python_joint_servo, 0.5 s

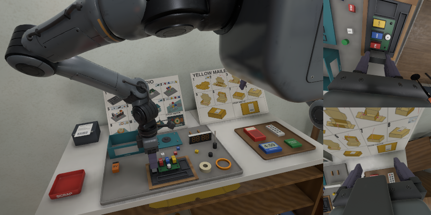R joints 8 -1 4 111 -3 -93 -1, 537 -260 214, 42 0 -91, 0 -100 0, 94. L joints 72 61 -119 119 -53 -27 -130, 292 298 75, 0 0 -100, -100 1 0, 43. Torso joints 678. Base. Camera -278 320 557, 90 -12 -42, -18 -98 -10
right.servo_j([0.137, -0.025, 0.063, 1.929, -0.048, -1.629, -0.019])
right.gripper.move(0.094)
left.servo_j([1.261, 1.061, -2.071, 2.071, -0.922, -0.479, -2.265])
left.gripper.move(0.043)
torso.move(0.678)
base.move(0.000, 0.000, 0.000)

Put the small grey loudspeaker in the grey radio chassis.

left.servo_j([1.244, 1.054, -2.073, 2.050, -0.900, -0.481, -2.278])
left.gripper.move(0.033)
